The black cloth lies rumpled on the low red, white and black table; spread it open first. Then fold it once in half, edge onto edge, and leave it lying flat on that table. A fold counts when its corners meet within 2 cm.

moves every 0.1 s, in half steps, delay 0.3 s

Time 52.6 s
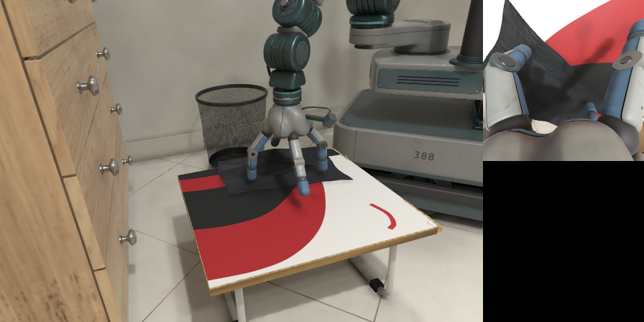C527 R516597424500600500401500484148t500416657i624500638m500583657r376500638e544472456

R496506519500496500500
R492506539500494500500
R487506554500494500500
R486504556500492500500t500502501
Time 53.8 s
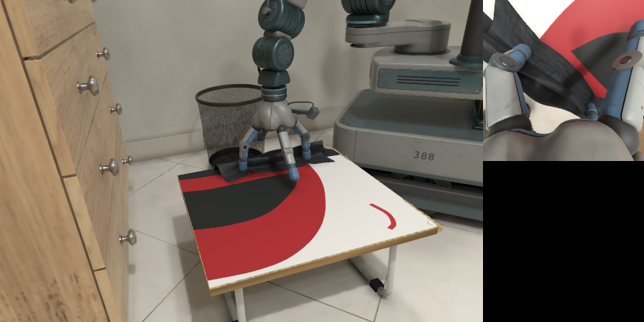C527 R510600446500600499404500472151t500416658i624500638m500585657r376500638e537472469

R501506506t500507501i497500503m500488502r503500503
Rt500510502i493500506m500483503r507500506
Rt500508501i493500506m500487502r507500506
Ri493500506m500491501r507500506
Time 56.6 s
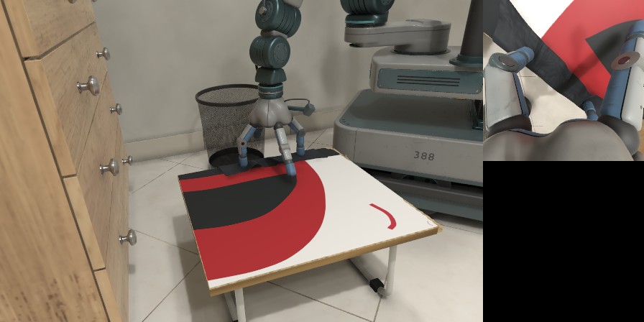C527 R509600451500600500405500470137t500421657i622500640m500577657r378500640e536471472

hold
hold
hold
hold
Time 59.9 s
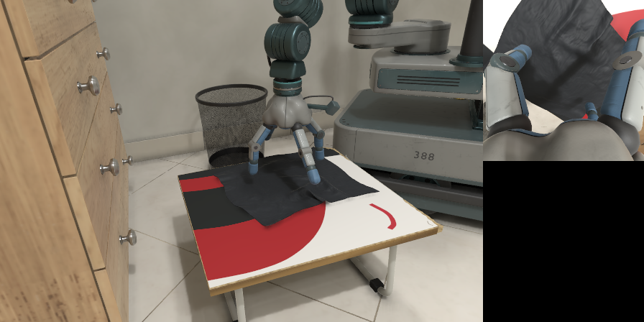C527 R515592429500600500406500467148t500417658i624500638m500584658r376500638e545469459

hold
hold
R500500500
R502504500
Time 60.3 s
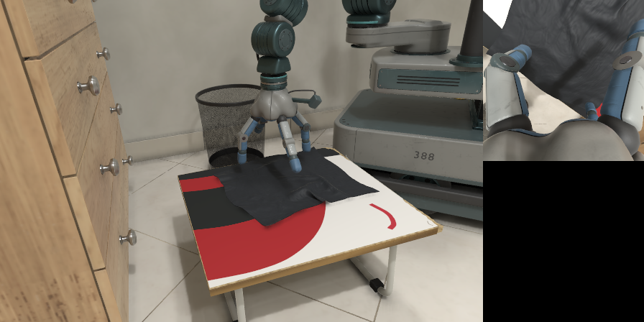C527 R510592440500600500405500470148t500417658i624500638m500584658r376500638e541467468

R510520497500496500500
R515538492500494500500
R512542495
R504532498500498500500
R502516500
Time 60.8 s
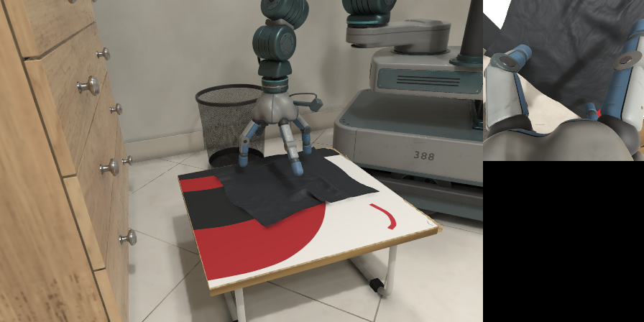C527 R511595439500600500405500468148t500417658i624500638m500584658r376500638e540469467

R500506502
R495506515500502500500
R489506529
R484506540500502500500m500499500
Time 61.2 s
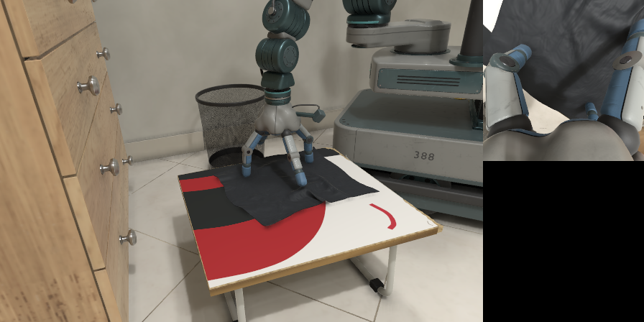C527 R512600439500600500406500467148t500416658i624500638m500584657r376500638e539473464

R482504544500504500500t500501500
R484504542
R486504536t500502500m500498501
R492504523500502500500
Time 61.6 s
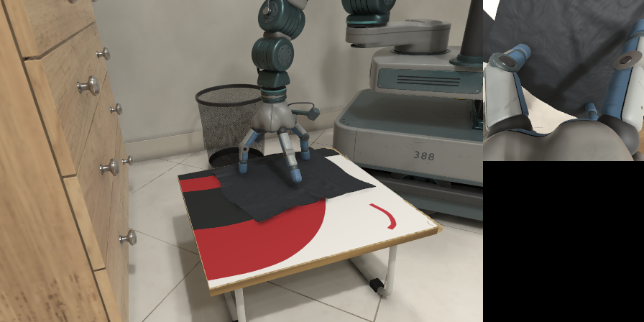C527 R510600444500600500405500468150t500415657i624500638m500585657r376500638e537472467

R497502510m500498501
R501486506
R500470504
R500460500
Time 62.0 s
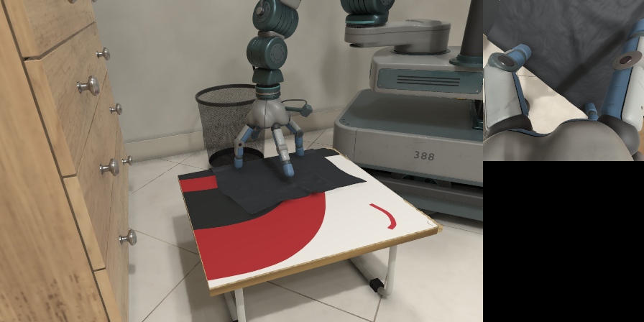C527 R507600450500600499405500470149t500416657i624500638m500585657r376500638e535472472

R500464500t500500501m500500499
R500478502t500499500
R500492500m500501500
hold
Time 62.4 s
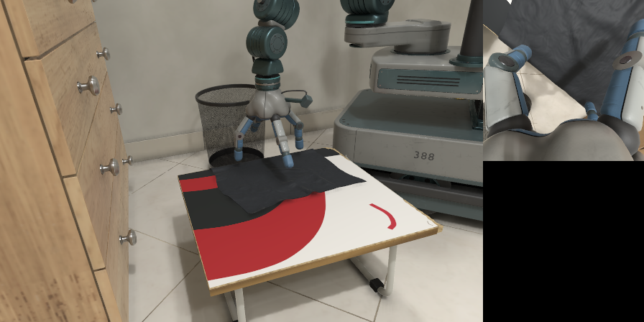C527 R507593450500600500405500470147t500417657i624500638m500583658r376500638e537468474

hold
hold
R492500501496490502500t500506500m500494500
R484498502492480505500t500513500m500489500
R478498502490474505500t500512500m500489500
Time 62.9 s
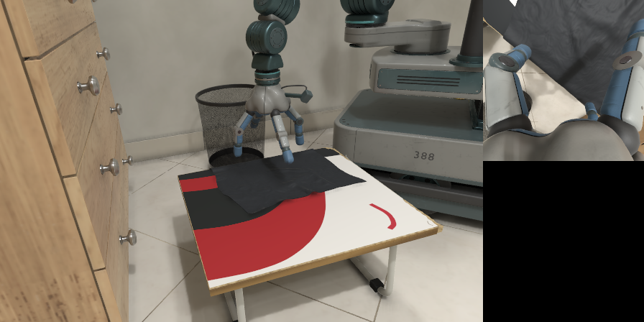C527 R507592450500600500405500470148t500416657i624500638m500584658r376500638e538466475

R474498501489470507500t500512500m500489500
R470498501487468507500t500512500m500489500
R472496501487466507500t500512500m500489500
R472498501487466507500t500512500m500489500
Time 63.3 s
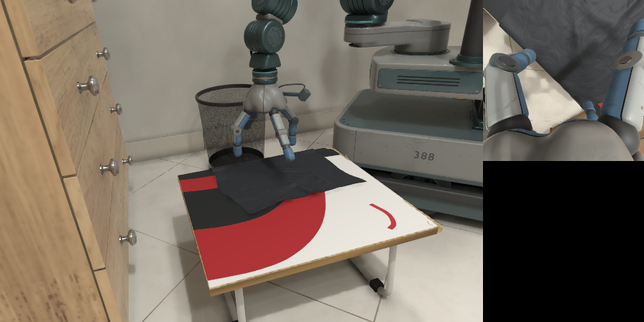C527 R504591450498600495409496458129t500427657i624500638m500575658r376500638e538466478

R472498501484466506500t500512500m500489500
R470498501484466506500t500512500m500489500
R470496501487466507500t500512500m500488500
R472498501487468507500t500511500m500488500
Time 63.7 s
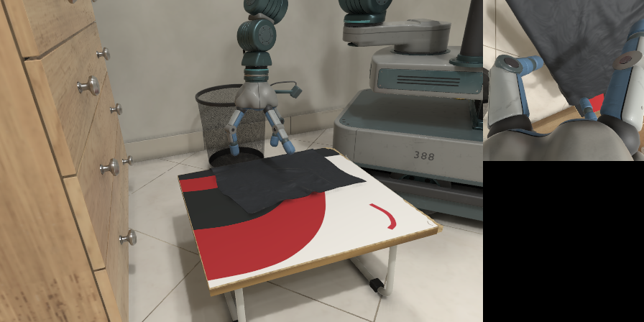C527 R498591450495599485423486438102t500441657i624500638m500563658r376500638e535467484

R472498501487468507500t500505500m500488500
R470498501487466507500t500501500m500498500
R470496501485466508500t500508498i499500501m500489497r501500501
R470498501484468506500t500502500i500500499m500495500r500500499
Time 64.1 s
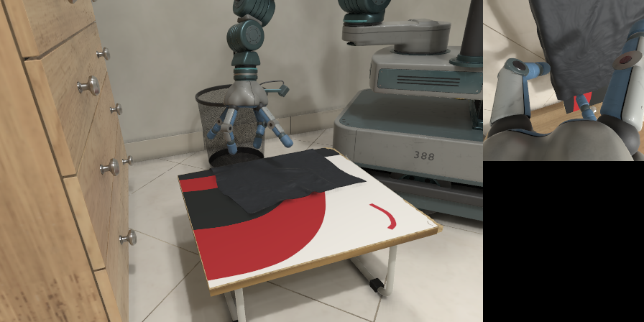C527 R491590450496596473442476422074t500456657i624500638m500549658r376500638e531470491

R470498501486468505500t500507498i499500501m500486496r501500501
R470498501487468507500t500499501i500500499m500501501r499500499
R472498501487466507500t500498501m500502501
R470498501487466507500
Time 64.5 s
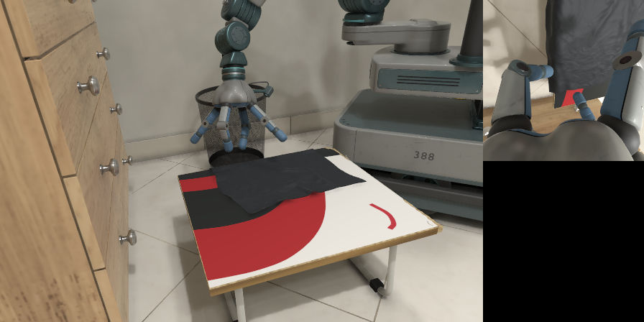C527 R485590450499593463465465413058t500463656i624500639m500540657r377500639e526475497

R470498501485468508500
R470498501485468508500
R470498499487466507500
R472500497486468505500
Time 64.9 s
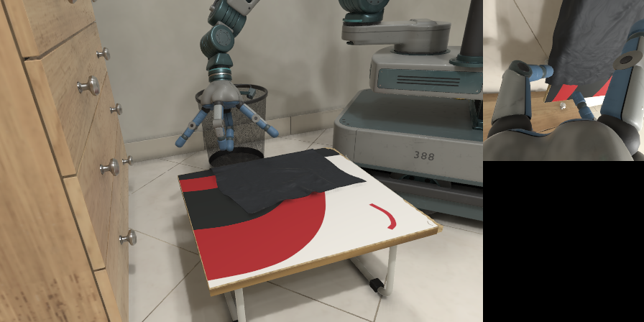C527 R479589449505589454490455411058t500461657i624500638m500539657r376500638e521483502

R476506500486470505500
R482520502490478505500
R486532499494488503500
R494546497
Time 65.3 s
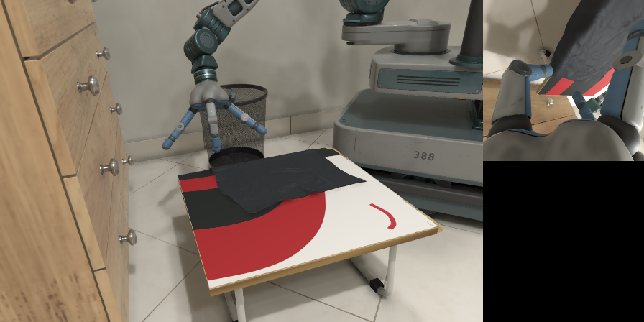C527 R473589449513584448514446417059t500461658i624500638m500539658r376500638e515495505

R498552496
R501546490
R504536483500500502500
R506518477
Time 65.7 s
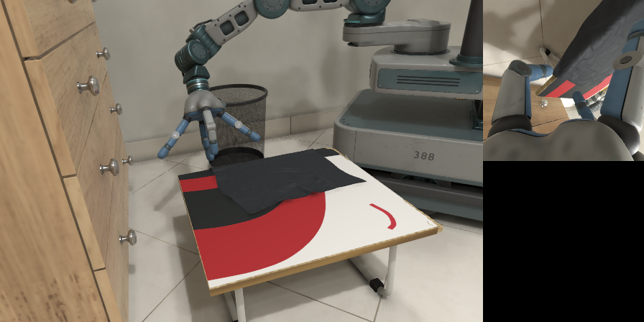C527 R470595449518582446524443422059t500461658i624500638m500539658r376500638e513510505

R506506475
R504500481
hold
hold
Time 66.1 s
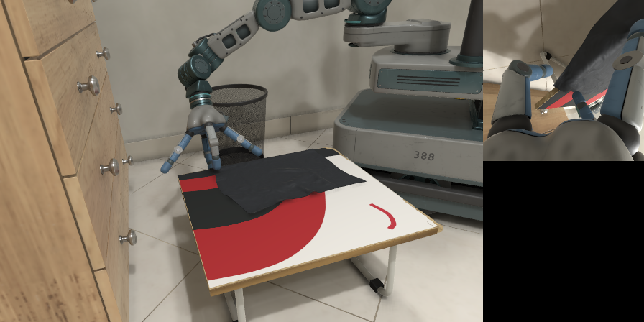C527 R471603446517582445525443422059t500461658i624500638m500539658r376500638e513516502

hold
R500500496
R501500492
R501500492
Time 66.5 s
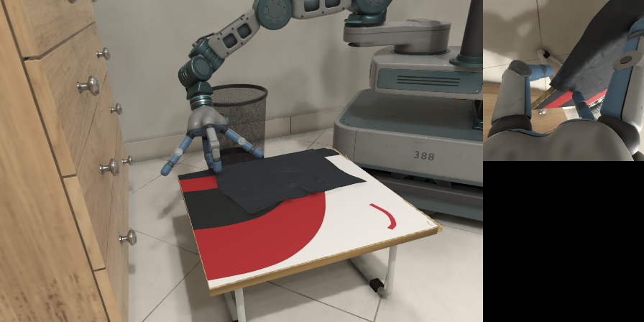C527 R472603444517582446525443422059t500461658i624500638m500539658r376500638e514515501

R501498494
hold
hold
hold
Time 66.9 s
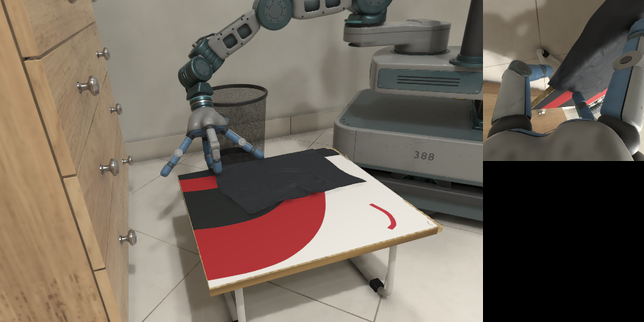C527 R472603442517582446525443422059t500461658i624500638m500539658r376500638e514515500

R500500500
Rt500505500m500495500
hold
R500498500t500505500m500495500
R498496504t500505500m500495500
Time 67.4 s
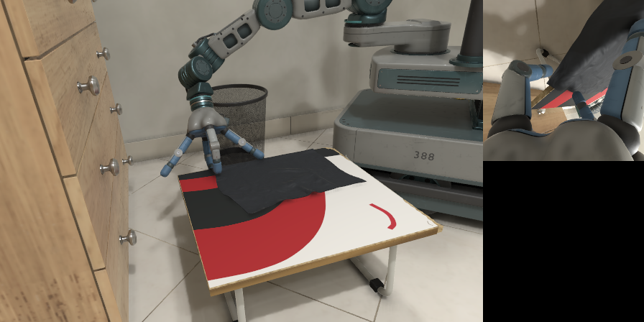C527 R472603442517582446525443422059t500461658i624500638m500539658r376500638e514515500

R497496506t500505500m500495500
R497496508t500505500m500495500
R499496506t500505500m500495500
R497496508t500505500m500495500
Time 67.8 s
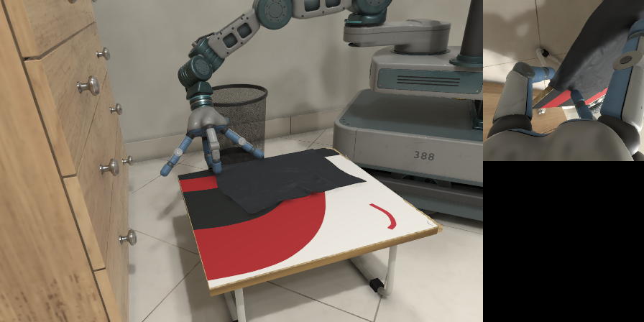C527 R472602442517582446525443422046t500468658i624500638m500533658r376500638e514515500

R499496508t500505500m500495500
R499496508t500505500m500495500
R497496506t500505500m500495500
R497498506t500505500m500495500
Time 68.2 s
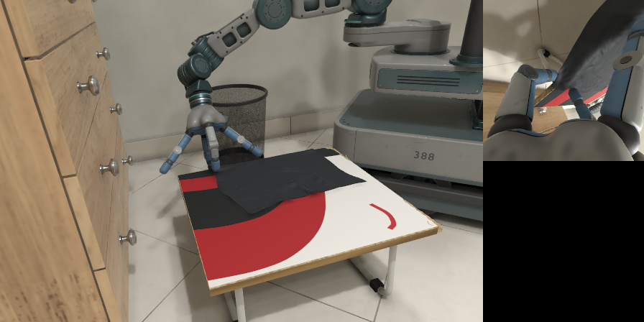C527 R471602444517582446525443422034t500474658i624500638m500527658r376500638e513515501

R499498506t500505500m500495500
R500496504t500505500m500495500
R500496502t500506500m500495500
Rt500506500m500495500
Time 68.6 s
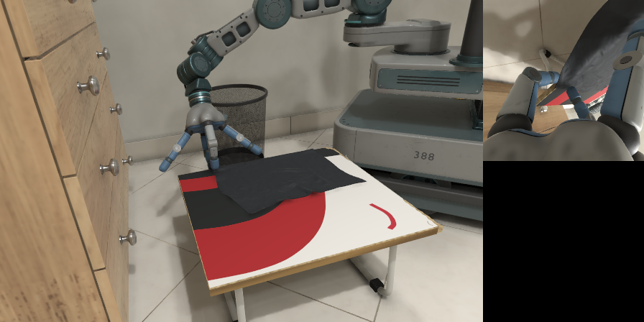C527 R471601446517582446525443422022t500480658i624500638m500521658r376500638e513515502

R500498502t500506500m500495500
R498498502t500506500m500495500
R498498502t500506500m500494500
R500498502t500506500m500494500
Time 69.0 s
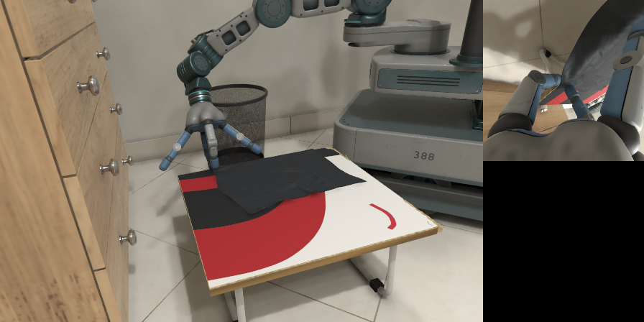C527 R471601446517582446525443422010t500487658i624500638m500516658r376500638e513514502

Rt500506500m500494500
Rt500506499m500493499
Rt500505497m500494497
Rt500510495i499500501m500488494r501500501
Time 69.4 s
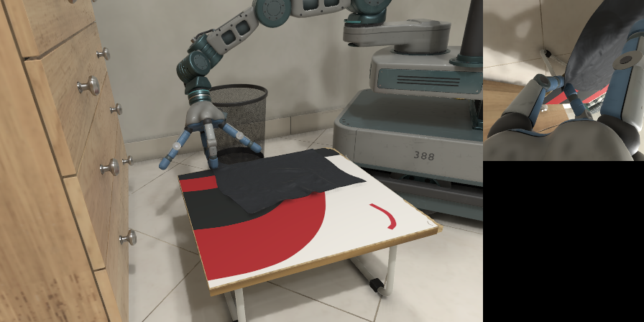C527 R470600446517582446525443422001t500492659i624500638m500512659r376500638e513514503

Rt500511495i496500504m500486493r504500504
Rt500511495i494500505r506500505
Ri494500505r506500505
Ri495500504r505500504
Ri494500505r506500505
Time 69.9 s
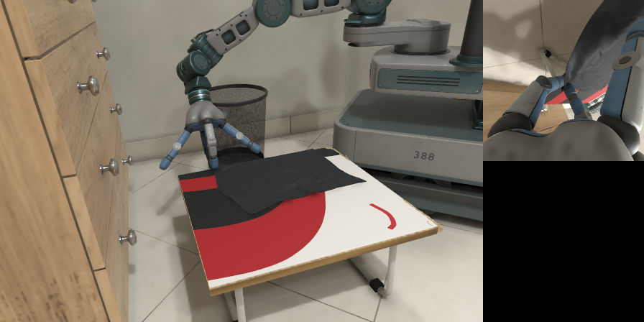C527 R470600446517582446525443422000t500493660i622500640m500512660r378500640e513514503

Ri494500504r506500504
Ri496500503r504500503
Ri499500501r501500501
Ri497500502r503500502
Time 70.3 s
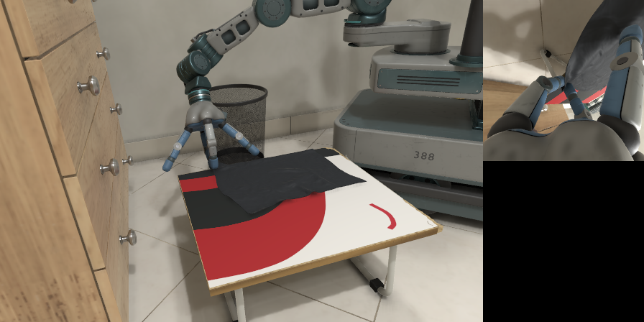C527 R470600447517582446525443422000t500493660i615500646m500512660r385500646e513514503

Ri499500501r501500501
R502490496i501500499r499500499
R505466489i501500499r499500499
R508446481i502500499r499500499
R511436473i498500501r502500501
R513440469502496502500t500511494i497500502m500484492r504500502
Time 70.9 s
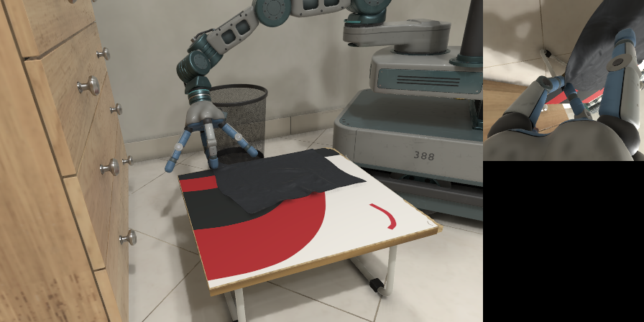C527 R470599446517582446525443422000t500493660i612500648m500512660r388500648e513513503

R513454469511488505500t500512493i497500502m500483491r505500503
R513468469519482510500t500513493i495500503m500482490r507500504
R514476462523478512500i494500503m500481490r507500504
R516478460525476512500i494500503r508500504
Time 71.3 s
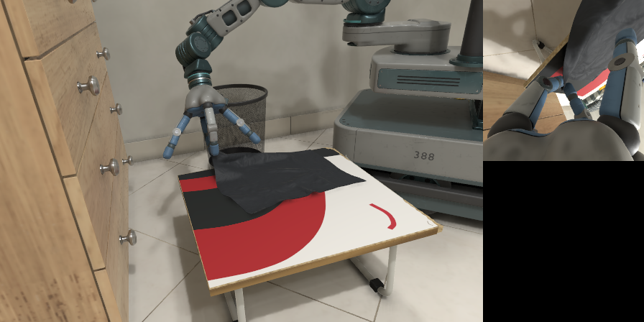C527 R473587441517583446526444422000t500493660i611500649m500512660r389500649e514500501

R518480458525476514500i494500503r507500504
R516480458525478514500i493500504
R516484458525478514500i494500503r503500502
R516488456523478514500e526502441
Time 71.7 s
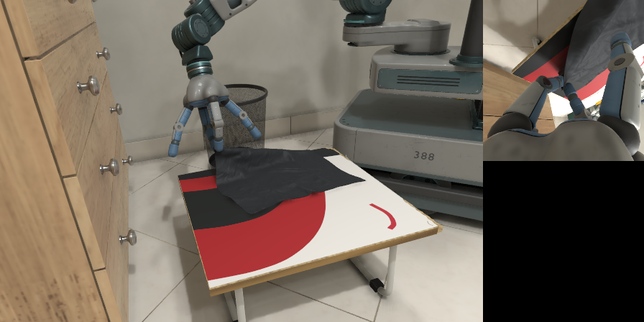C527 R476582434517591463542459419000t500493660i605500652m500512660r397500653e518493490

R516492460524480516500
R516498462522482520500r501500500
R514498464522482522500i499500500
R513500467523484524500
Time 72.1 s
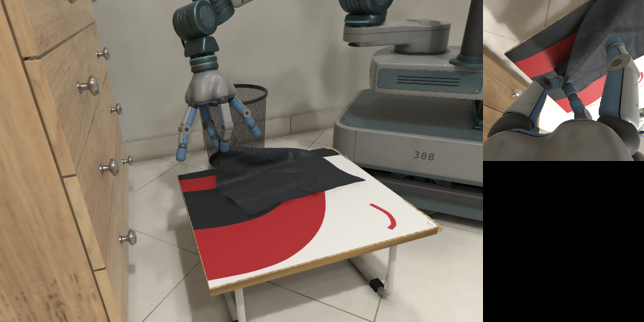C527 R479578425512598482559478422000t500493660i598500655m500512660r402500656e524491477

R514504464523484524500
R515508466523482524500t500513493
R515510466523482524500
R515510466521484526500
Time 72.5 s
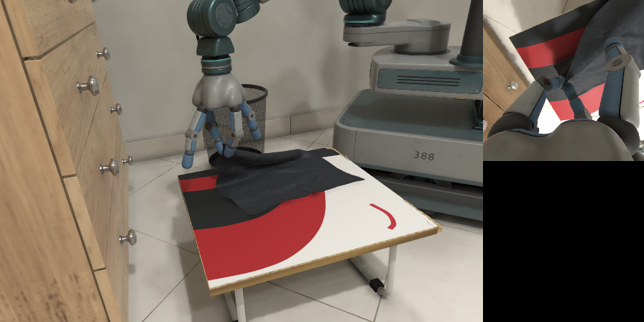C527 R482578418499600499570500429000t500493660i597500656m500512660r403500656e533491466

R515512470521484526500
R514514475521486524500
R512516477518490522500
R512518479514492523500
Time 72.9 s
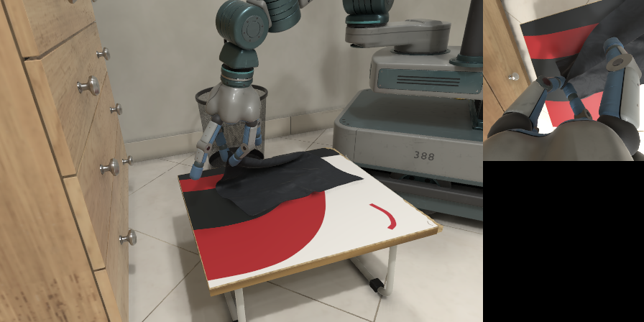C527 R485579411481597513577523440000t500494660i597500656m500512660r403500656e542492452

R512520481514492523500
R512522481514490523500
R514522480514492523500
R513522485512492523500
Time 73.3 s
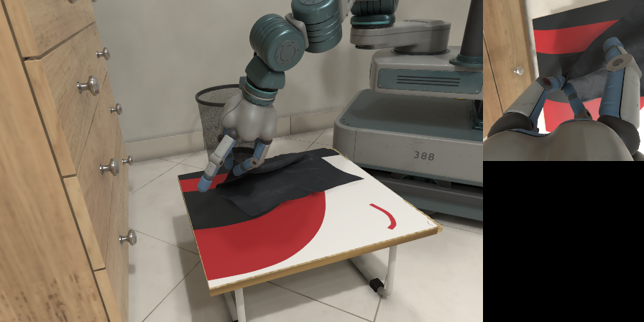C527 R487582406465591522576542451000t500494660i597500656m500512660r403500656e550496440

R513522485510492519500
R507516489508494515500
R505508493
R502502498
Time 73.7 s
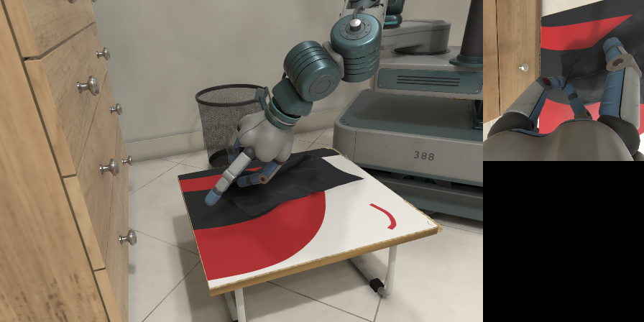C527 R490587402449581528571558461000t500494660i597500656m500512660r403500656e558502430

hold
R500500500502500500500
hold
hold
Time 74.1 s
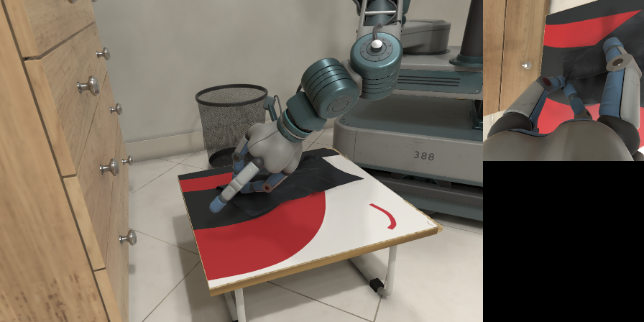C527 R491589400443577529568564464000t500494660i597500656m500512660r403500656e561505427

hold
hold
R503508488
R506516475
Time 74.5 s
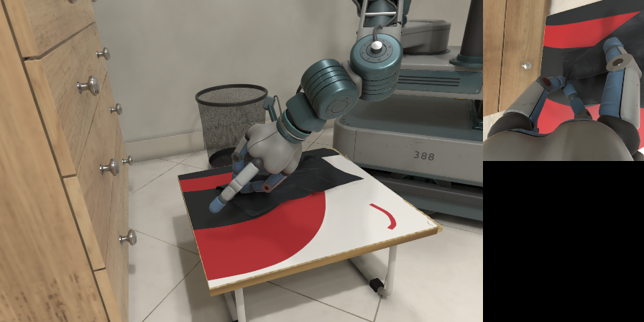C527 R491589400443576530568564465000t500494660i597500656m500512660r403500656e561506427

R508522475
R506526483
R505526489
R503522494
hold
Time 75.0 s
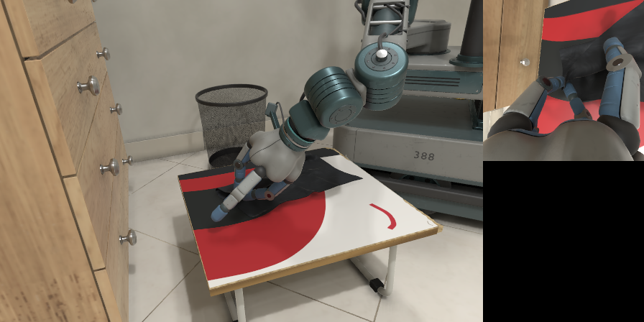C527 R492592397443577530568564465000t500494660i597500656m500512660r403500656e563510423

hold
R500500498
hold
R500500500
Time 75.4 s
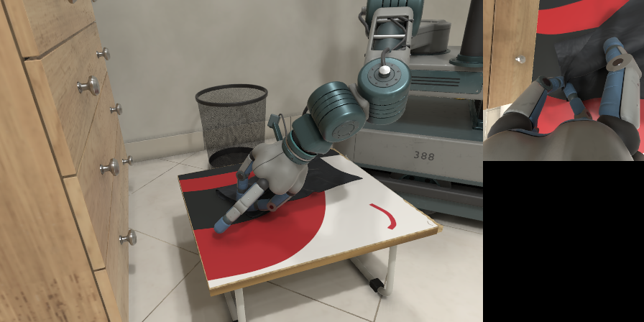C527 R492596395443576530568564465000t500494660i597500656m500512660r403500656e565515421

hold
R500498496
R499498492
R499500490
R497500494
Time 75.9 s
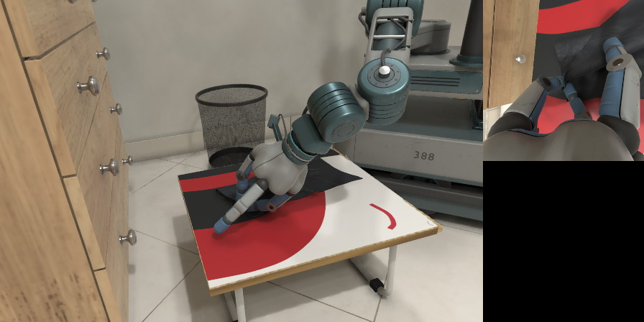C527 R492596395443576530568564465000t500494660i597500656m500512660r403500656e564515421

hold
R500498500
hold
hold
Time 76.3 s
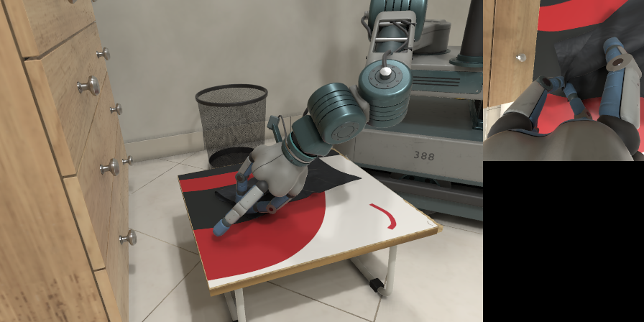C527 R492596393443577530568564465000t500494659i597500656m500512660r403500656e566517419

hold
R500498498i501500500
R504494498t500507495i507500497m500486492r493500497
R517482492t500497497i519500489m500497495r485500492
R527472489498500500500t500490498i519500488m500504497r478500486e508476501
R528470497495504494500t500490499i518500487m500506498r482500487e499468514
